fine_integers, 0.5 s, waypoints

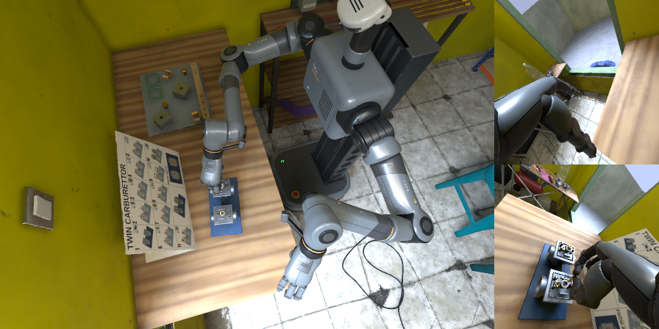R 559 162 142, 0 -1 -100, 52 85 0, 0, tips 17 35 108, 25 55 109, 6 44 68, -13 42 60. L 423 510 238, 1 0 -100, -64 -77 0, 96, tips 17 13 122, 29 -106 123, 6 -107 125, -18 -107 121. Base. Camera 523 502 1064, -8 -38 -92, -96 29 -3
55907,16226,14231,8458,30222,-90,0,1720,3451,10804,2462,5467,10918,560,4377,6778,-1335,4151,6043,42339,51006,23789,29534,-10656,106,9600,1686,1264,12196,2906,-10598,12349,560,-10690,12459,-1799,-10702,12099,0,0,0

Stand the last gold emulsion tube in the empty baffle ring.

55979,16109,13536,8471,30209,26,0,1795,3812,10664,2462,5166,10811,560,4378,6768,-1322,4154,6034,42336,50903,23844,29538,-10660,105,9600,1685,1264,12196,2906,-10598,12349,560,-10690,12459,-1799,-10702,12099,1,-2,-3
